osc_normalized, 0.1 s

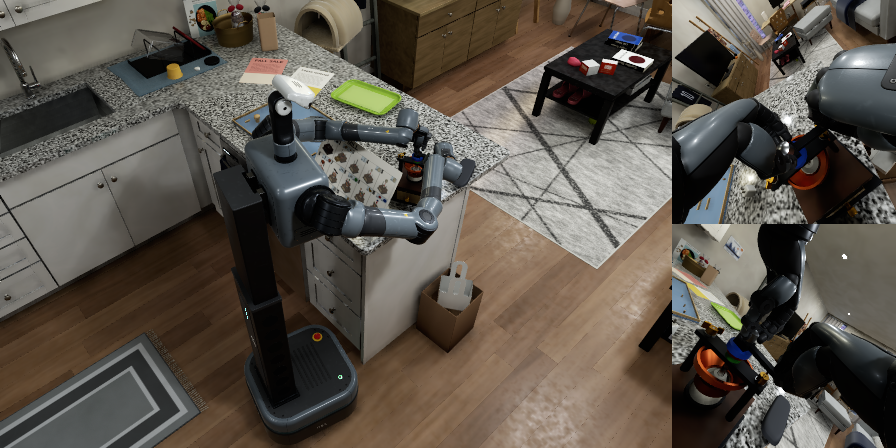R 710 109 210, 29 49 -82, 42 71 57, 0, tips 17 37 123, 24 48 123, 6 56 125, -14 43 56. L 667 173 224, 0 -1 -100, -85 -53 1, 21, tips 17 -27 123, 25 -64 124, 6 -65 125, -13 -40 67. Base. Camera -353 -1154 1494, 31 63 -71, 89 -46 -2

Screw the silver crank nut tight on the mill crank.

[0.000, 0.000, 0.000, 0.000, 0.000, 0.000, 1.00, 0.000, 0.000, 0.000, 0.000, 0.000, 0.000, 0.000, 0.000, 0.000, 0.000, 0.000, 0.000, 0.003, 0.004, -0.001, -0.010, -0.001, -0.240, 0.90, 0.005, -0.049, -0.019, 0.000, 0.020, -0.013, 0.000, 0.026, -0.012, 0.000, -0.001, -0.010, 0.000, 0.000, 0.000]
